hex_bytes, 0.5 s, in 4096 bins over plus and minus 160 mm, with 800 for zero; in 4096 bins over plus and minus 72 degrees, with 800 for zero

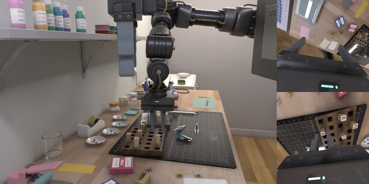R 64 304 764, 1 100 0, -98 1 20, 24. L -16 35 377, 0 100 0, 2 0 100, 110. Base. Camera 1106, 0 22 98, 100 2 0

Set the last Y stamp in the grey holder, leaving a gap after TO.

80880280C8047FB7F2C82800800800800800800000800800800
